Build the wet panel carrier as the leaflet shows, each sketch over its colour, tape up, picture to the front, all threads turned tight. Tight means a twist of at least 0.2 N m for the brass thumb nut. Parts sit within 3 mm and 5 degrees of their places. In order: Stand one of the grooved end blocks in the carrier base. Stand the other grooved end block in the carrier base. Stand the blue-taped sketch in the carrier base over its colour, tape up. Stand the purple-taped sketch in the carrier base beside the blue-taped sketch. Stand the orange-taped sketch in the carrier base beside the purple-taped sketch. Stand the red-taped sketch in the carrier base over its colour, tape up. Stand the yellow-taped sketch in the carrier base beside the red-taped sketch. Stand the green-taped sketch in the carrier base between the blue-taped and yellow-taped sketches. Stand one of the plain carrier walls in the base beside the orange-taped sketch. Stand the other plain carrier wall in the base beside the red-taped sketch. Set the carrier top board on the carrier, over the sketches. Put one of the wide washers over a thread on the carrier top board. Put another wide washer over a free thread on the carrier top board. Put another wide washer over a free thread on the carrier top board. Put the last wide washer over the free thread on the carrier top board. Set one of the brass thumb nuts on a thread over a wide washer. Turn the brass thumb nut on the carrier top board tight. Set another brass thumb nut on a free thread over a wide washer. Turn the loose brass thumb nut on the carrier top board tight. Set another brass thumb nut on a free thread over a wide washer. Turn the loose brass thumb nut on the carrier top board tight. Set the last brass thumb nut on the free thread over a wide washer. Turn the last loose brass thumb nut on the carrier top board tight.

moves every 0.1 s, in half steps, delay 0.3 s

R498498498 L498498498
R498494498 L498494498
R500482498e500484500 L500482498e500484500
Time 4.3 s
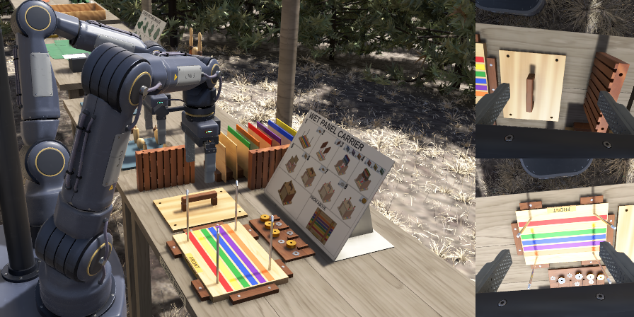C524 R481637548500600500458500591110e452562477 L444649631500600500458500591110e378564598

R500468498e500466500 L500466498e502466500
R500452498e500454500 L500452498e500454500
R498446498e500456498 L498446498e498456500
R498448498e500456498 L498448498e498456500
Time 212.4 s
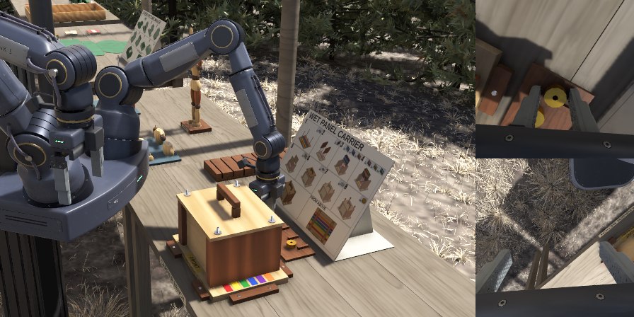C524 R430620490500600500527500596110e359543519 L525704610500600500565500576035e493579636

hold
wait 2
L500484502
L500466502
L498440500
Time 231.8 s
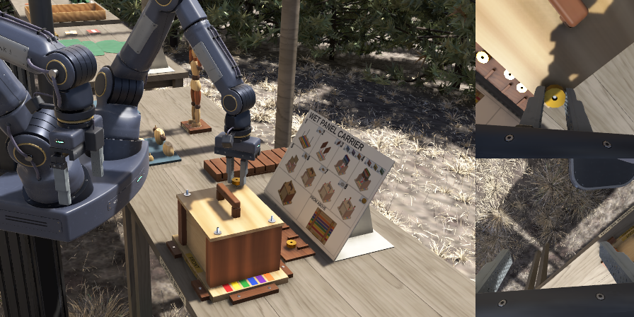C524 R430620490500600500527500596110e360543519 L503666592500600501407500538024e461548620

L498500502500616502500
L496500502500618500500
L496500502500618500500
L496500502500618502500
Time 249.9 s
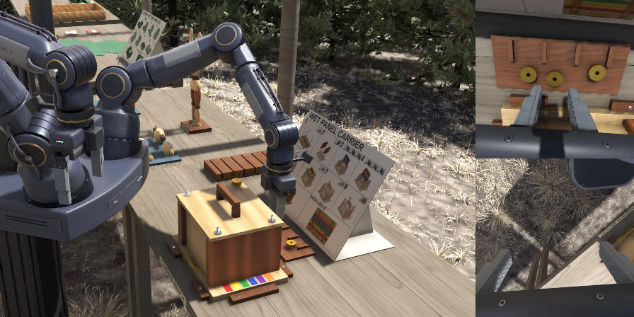C524 R430620490500600500527500596110e359543519 L530691591499600500539501408032e496584644

hold
hold
L498510502
L498522502
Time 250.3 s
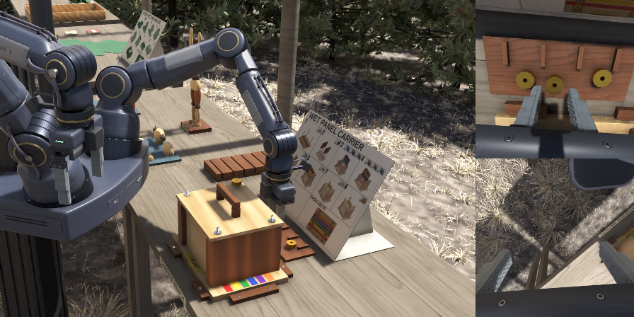C524 R430620490500600500527500596110e359543519 L530695590500600500540500408032e497588642

L498534500
L498538500e510530497
L496534502
L498520502
L500508500
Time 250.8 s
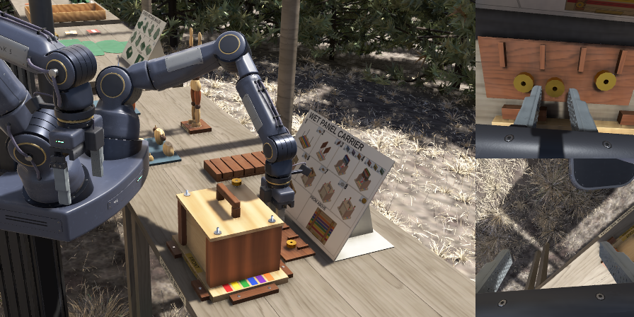C524 R430620490500600500527500596110e359543519 L530698591500600500540500408032e498590641

hold
hold
L498498502500500500468
hold
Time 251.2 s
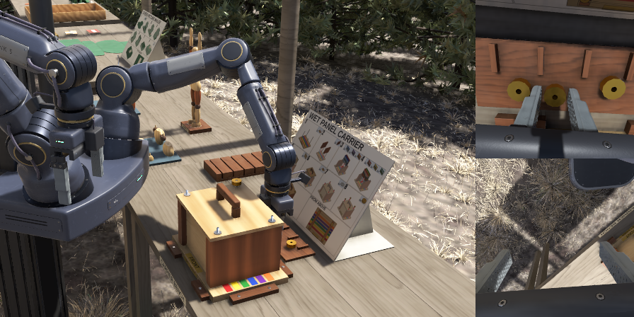C524 R430620490500600500527500596110e359542519 L530704590500600500540500408032e499594641

hold
hold
hold
hold
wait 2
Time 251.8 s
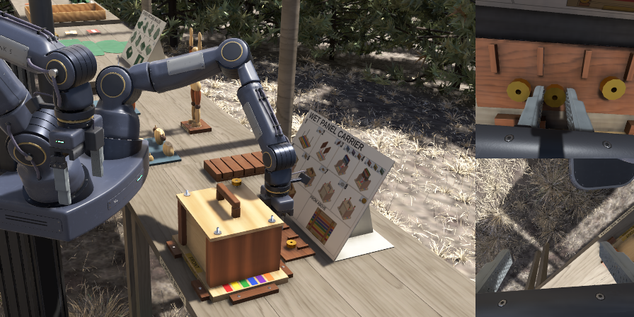C524 R430620490500600500527500596110e359542519 L530704590500600500540500408026e499594641

L498486502
L498468502
L498444500
L498422500
L498410500500498500500
L498406498500494500500
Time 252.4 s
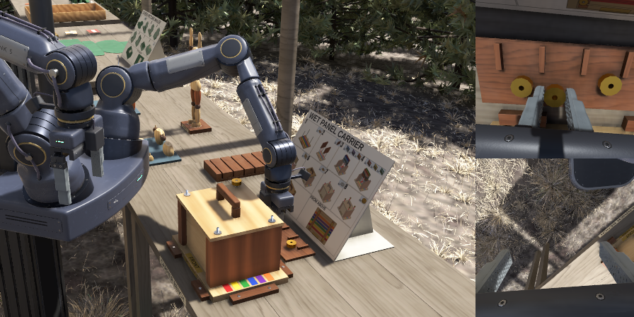C524 R430620490500600500527500596110e359542519 L530702591500600500540500408026e499592642

L493404492500484500500
L489402487500470500500
L482408475500446500500
L477418466500426502500
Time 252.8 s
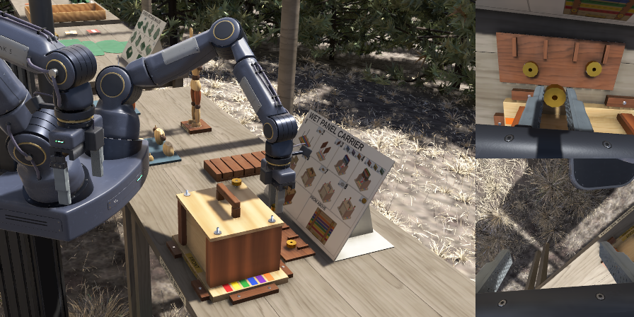C524 R430620490500600500527500596110e359542519 L530684590500600500541500409026e495581645

L473440460500412502500
L471462460500408500500e477472466
L471474458500406500500
L471476458500404500500
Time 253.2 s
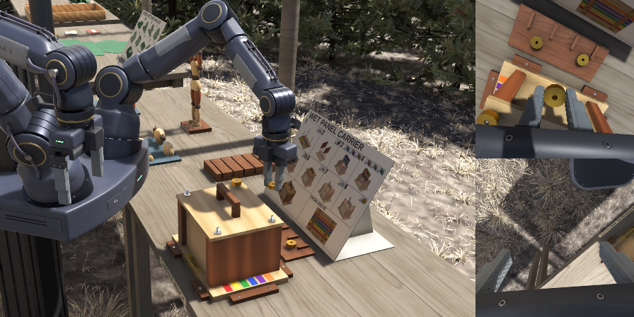C524 R430620490500600500527500596110e359542519 L527665585500600500571500429026e488569642

L471478458500404500500
L469478458500404500500
L469478458500402500500
L471478456500402500500
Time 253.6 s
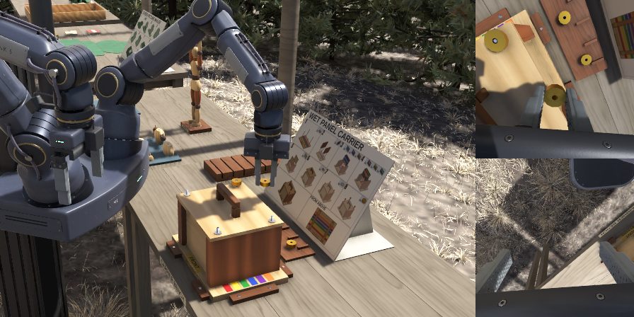C524 R430620490500600500527500596110e359543519 L520658575500600500600500498026e483563634

L471478456500402500500
L471478458500404500500
L469478458500402500500
L469478458500402500500
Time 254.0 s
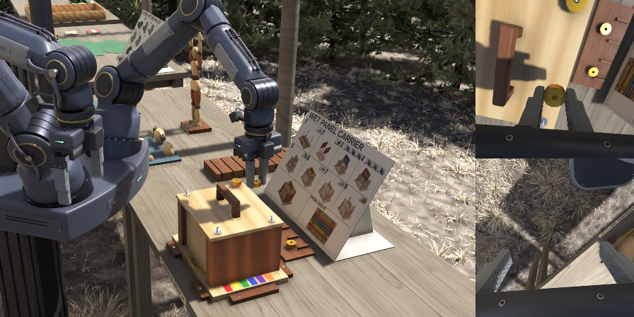C524 R430620490500600500527500596110e359543519 L514654566500600500578500563026e477559625

L469478458500402500500
L471478458500402500500
L471478458500402500500e469496460
L471478460500404500500e469498462
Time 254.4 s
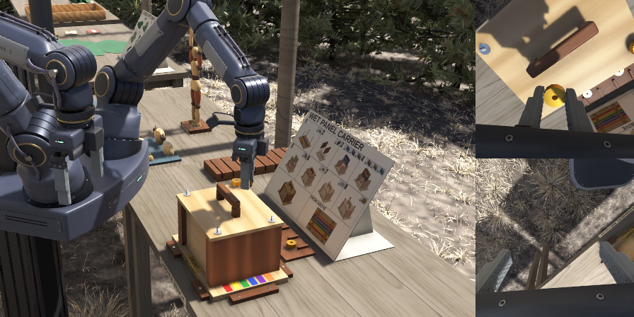C524 R430620490500600500527500596110e359543519 L508650556500600500519500598026e470556616

L471478460500404500500e465498460
L469478458500402500500e463498459
L469478456500402500500e463500459
L471480458500404498500e463504461
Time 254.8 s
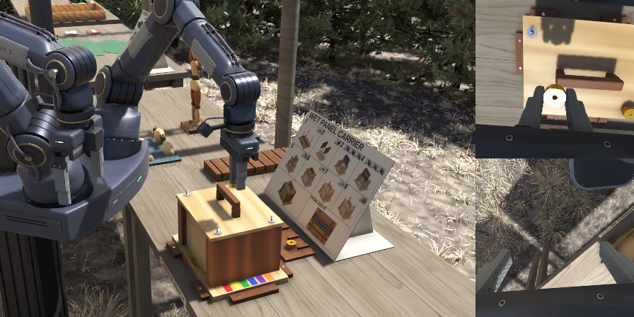C524 R430620490500600500527500596110e359543519 L502646547499600500451499587026e463555607

L469490458500402498500
L471506462500408500500
L478540470498426500500
L487568483500454500500
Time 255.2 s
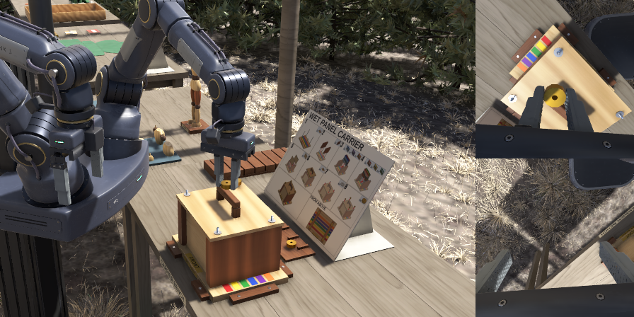C524 R430620490500600500527500596110e360542519 L496642538500600500406500535026e455555599

L493564492500478500500
L496542500
L498520502
hold
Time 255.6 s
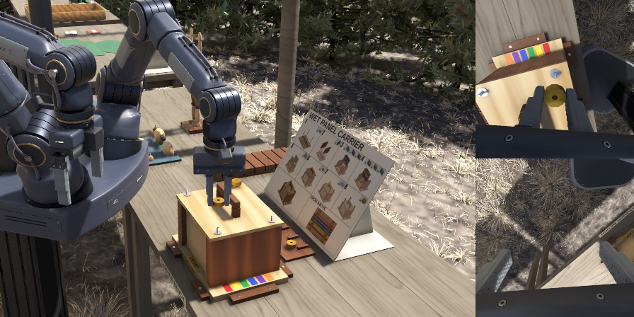C524 R430620490500600500527500596110e359543519 L493651532499600501401499490026e451559590

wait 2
L498500502
L498504502
L498508504
L498510504
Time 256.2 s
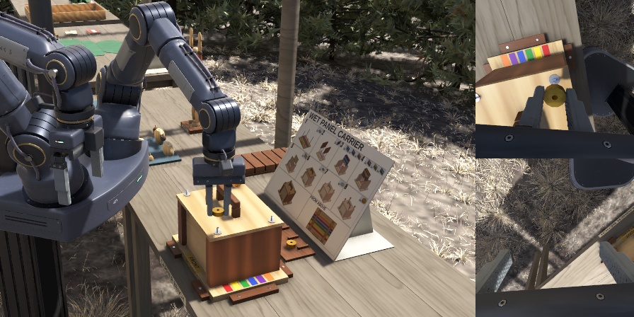C524 R430620490500600500527500596110e359543519 L492655532500600500401500489026e451561588

L498510504
L498508502
L500508502
L500510502
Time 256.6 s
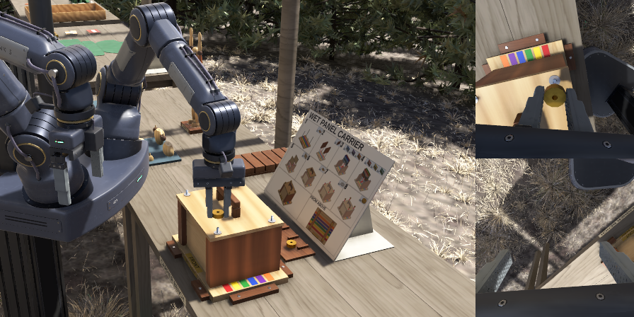C524 R430620490500600500527500596110e359543519 L492657532500600500401500489026e452562588

L498510502
L498510502
L498510502
L498510504
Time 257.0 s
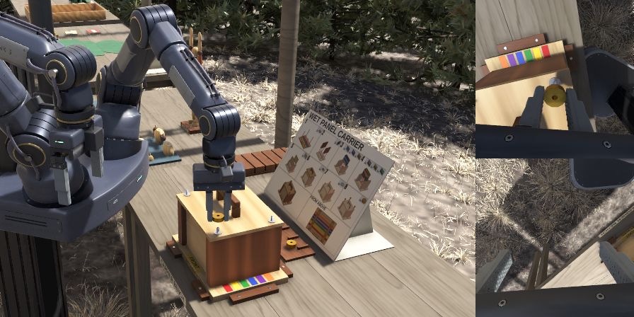C524 R430620490500600500527500596110e359543519 L493660532500600500401500489026e452563587

L498508504
L498506502
L498504502
L500504502
